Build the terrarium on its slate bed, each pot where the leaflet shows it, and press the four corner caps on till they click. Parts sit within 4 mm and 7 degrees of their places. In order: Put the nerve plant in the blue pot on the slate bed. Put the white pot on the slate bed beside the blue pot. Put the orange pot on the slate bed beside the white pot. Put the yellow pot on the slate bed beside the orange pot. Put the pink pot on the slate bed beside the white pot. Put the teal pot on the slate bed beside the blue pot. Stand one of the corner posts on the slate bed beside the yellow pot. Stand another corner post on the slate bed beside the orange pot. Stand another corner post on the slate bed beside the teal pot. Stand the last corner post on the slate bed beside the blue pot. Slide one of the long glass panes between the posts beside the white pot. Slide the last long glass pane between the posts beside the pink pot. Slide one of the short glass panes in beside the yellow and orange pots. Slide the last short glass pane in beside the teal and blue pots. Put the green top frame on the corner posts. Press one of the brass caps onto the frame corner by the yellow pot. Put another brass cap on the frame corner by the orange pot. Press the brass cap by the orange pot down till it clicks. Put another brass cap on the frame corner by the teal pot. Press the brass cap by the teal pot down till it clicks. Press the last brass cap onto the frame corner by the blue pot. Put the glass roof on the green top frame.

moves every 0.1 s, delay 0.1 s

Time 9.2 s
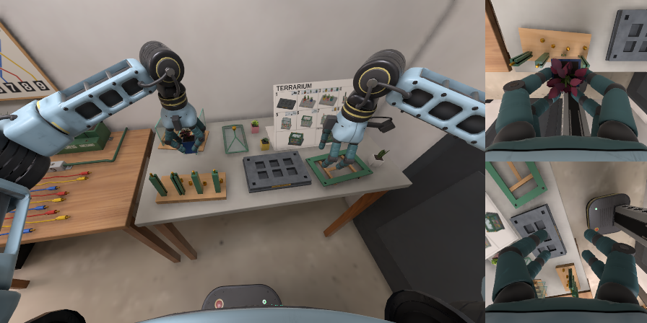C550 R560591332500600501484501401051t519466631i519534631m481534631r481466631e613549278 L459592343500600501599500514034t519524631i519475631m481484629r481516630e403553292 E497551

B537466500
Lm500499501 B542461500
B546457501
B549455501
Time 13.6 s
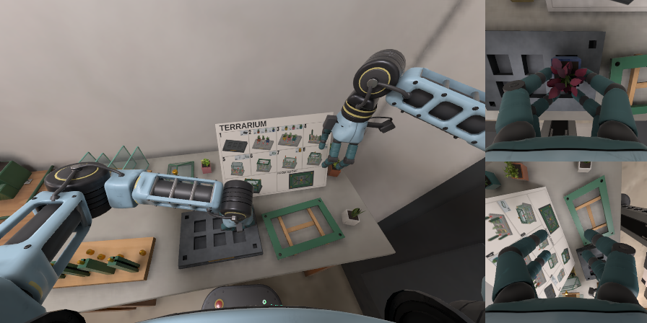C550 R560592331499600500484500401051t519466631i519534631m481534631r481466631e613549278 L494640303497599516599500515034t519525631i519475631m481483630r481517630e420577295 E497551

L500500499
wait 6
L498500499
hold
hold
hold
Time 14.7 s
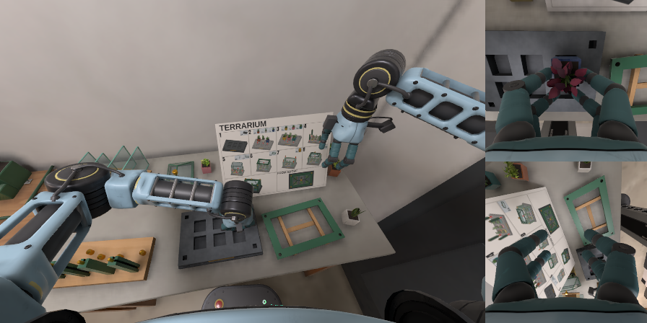C550 R560592331499600500484500401051t519466631i519534631m481534631r481466631e613549278 L494641303497599516599500515034t519525631i519475631m481483630r481517630e419577295 E497551

L499503499
L499508499501500500500
L499512499
L499514499
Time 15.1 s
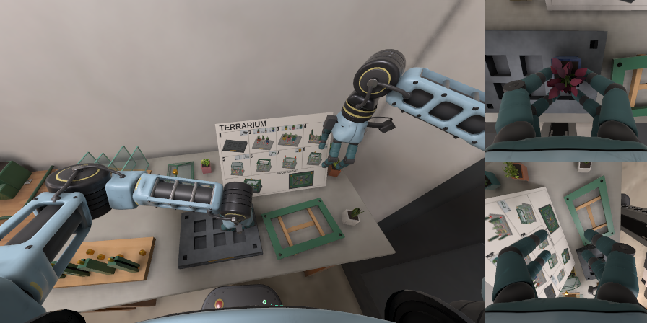C550 R560592331499600500484500401051t519466631i519534631m481534631r481466631e613549278 L494643303497599516599500515034t519525631i519475631m481483630r481517630e419577294 E497551

L499513499
L499510499
L499506499
hold
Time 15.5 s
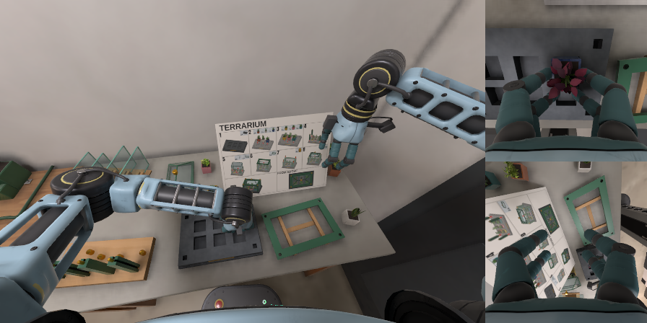C550 R560592331499600500484500401051t519466631i519534631m481534631r481466631e613549278 L494647304497599516599500515034t519525631i519475631m481483630r481517630e420579294 E497551

hold
hold
R510508492 Lt500496499i500507498
R523518485 Lt500499500i500502500
R536528477 Lt500501500i500499500m500499500r500501500
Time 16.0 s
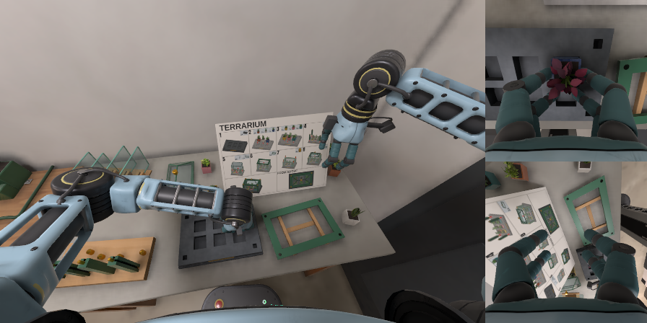C550 R560593331499600500484500401051t519466631i519534631m481534631r481466631e614549277 L494647304498599517599500515034t519525631i519475631m481483630r481517630e420579294 E497551

R544533473 Lt500503500i500496500m500496500r500504500
R546536470 L499500499t500505500i500495500m500494500r500506500
R547538470 L499497499t500506500i500493500m500489501r500511501
R544541471 L499487499t500503500i500498500
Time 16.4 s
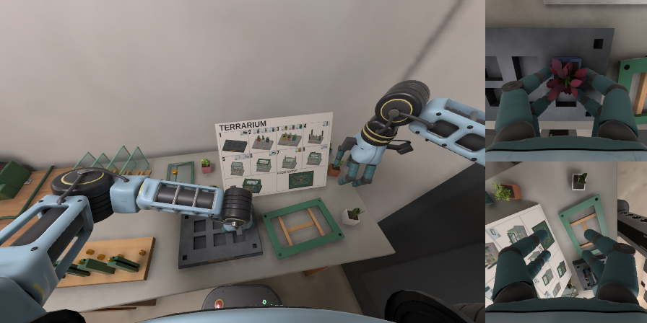C550 R572602324499600501484501401052t519466631i519534631m481534631r481466631e621552262 L494647304497599517599500515039t519527632i519472631m481481630r481519630e420580294 E497551

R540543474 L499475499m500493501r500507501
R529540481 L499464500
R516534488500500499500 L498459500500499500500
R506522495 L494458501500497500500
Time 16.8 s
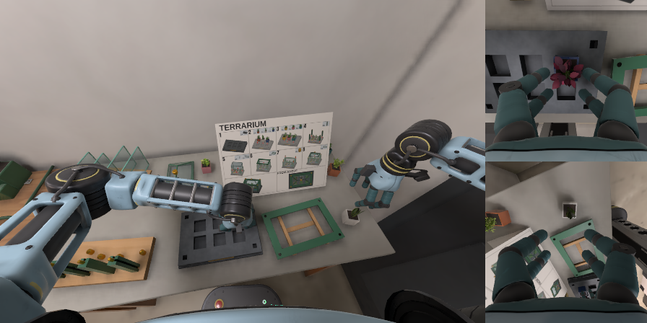C550 R589619314499600500484500401052t519466631i519534631m481534631r481466631e625553247 L494640304498599517599500515046t519531632i519469631m481471631r481529631e419577295 E497551

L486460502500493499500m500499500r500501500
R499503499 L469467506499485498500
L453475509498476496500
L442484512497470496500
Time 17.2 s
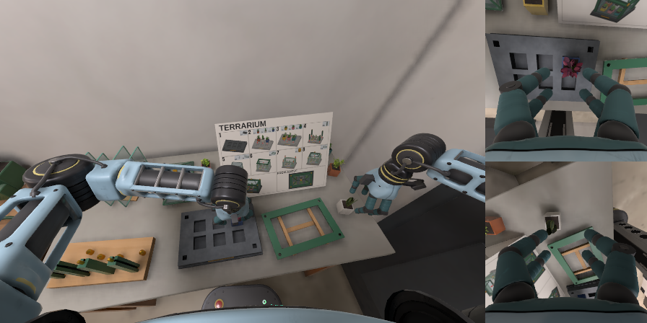C550 R590625313500600500484500401052t519466631i519534631m481534631r481466631e625553246 L489627305498599517597498522046t519531632i519469631m481470631r481530631e414571295 E497551

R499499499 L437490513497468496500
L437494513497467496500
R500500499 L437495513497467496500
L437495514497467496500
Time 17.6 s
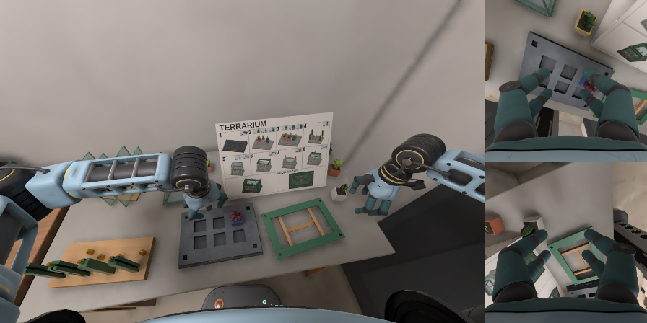C550 R591625313500600500484500401052t519466631i519534631m481534631r481466631e625553246 L470622309498599513583494556046t519531632i519469631m481470631r481530631e396568285 E497551

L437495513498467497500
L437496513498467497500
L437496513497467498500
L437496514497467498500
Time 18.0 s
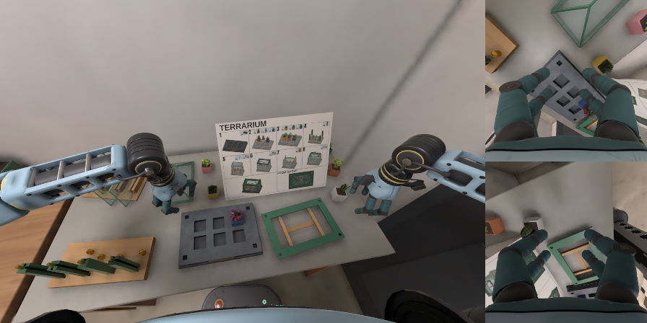C550 R591625313500600500484500401052t519466631i519534631m481534631r481466631e625553246 L451621314499600509558493581046t519531632i519469631m481470631r481530631e382565271 E497551

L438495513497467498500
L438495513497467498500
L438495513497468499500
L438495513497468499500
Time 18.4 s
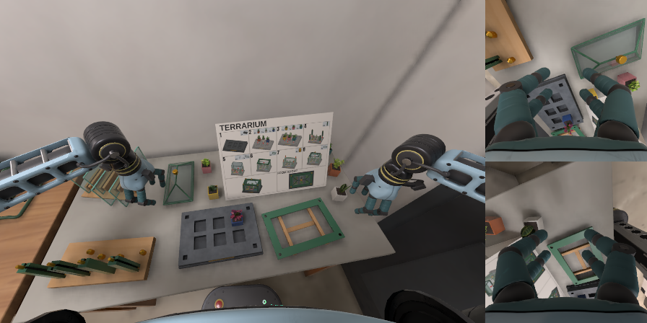C550 R591625313500600500484500401052t519466631i519534631m481534631r481466631e625553246 L426619319500600504516496599046t519531632i519469631m481470631r481530631e376561259 E497551

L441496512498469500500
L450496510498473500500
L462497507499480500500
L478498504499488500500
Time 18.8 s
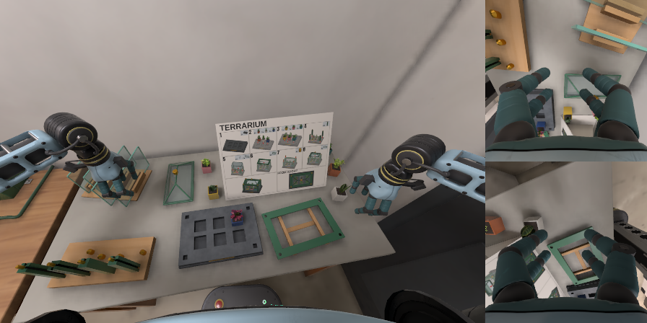C550 R591625313500600500484500401052t519466631i519534631m481534631r481466631e625553246 L408618324500600501483499599046t519531632i519469631m481470631r481530631e374559254 E497551

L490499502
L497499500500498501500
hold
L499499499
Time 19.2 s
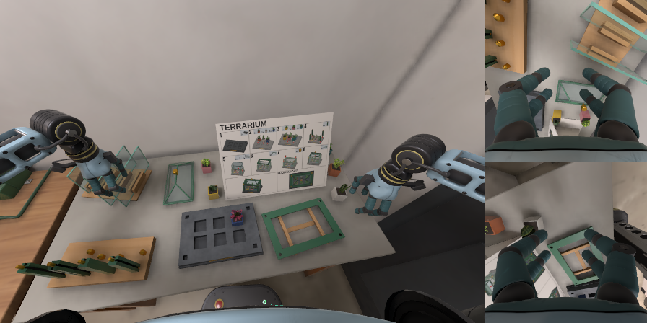C550 R591625313500600500484500401052t519466631i519534631m481534631r481466631e625553246 L400617325501600500469500595046t519531632i519469631m481470631r481530631e374559253 E497551

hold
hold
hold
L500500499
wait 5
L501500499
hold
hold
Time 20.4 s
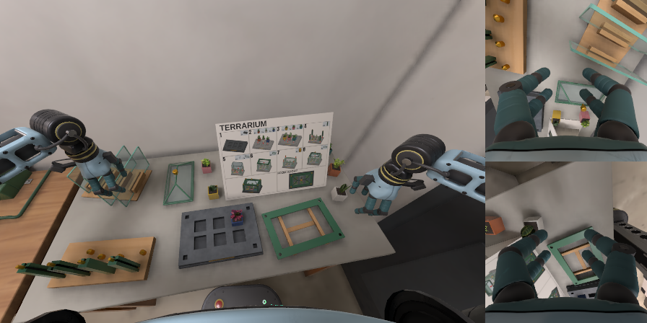C550 R591625313500600500484500401052t519466631i519534631m481534631r481466631e625553246 L400617325500600500468500595046t519531632i519469631m481470631r481530631e373559253 E497551

L500499499
hold
R500499500
R499496509
R497492520500499500500
R496488533500498500500
